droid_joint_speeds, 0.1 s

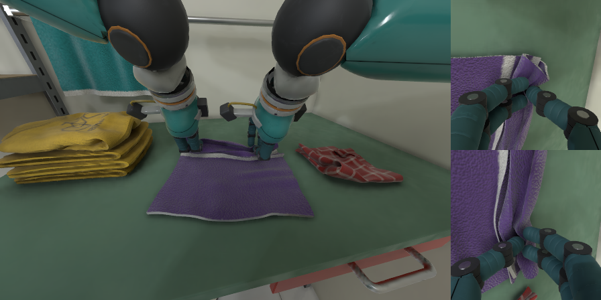R joints 69 42 -67 114 34 -86 82, 508 -73 899, 61 2 -79, 79 4 61, 0, tips 0 -11 145, 12 5 147, -12 3 147. L joints 97 43 -98 112 46 -70 -74, 517 71 905, 61 1 -79, 79 2 61, 0, tips 0 9 146, 12 -5 146, -12 -5 147. Torso joints 482. Base. Head 0 30. Camera 199 0 1062, 87 0 -50, 0 -100 0

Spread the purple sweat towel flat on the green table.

[0.01, 0.01, 0.15, -0.18, 0.55, 0.03, -0.22, 1.00, 0.000, 0.000, 0.000, 0.000, 0.000, 0.000, 0.000, 0.000, 0.000, 0.03, 0.03, 0.11, -0.22, 0.72, 0.21, -0.46, 1.00, 0.000, 0.000, 0.000, 0.000, 0.000, 0.000, 0.000, 0.000, 0.000, 0.000, 0.000, 0.000, 0.00, 0.00, 0.00]
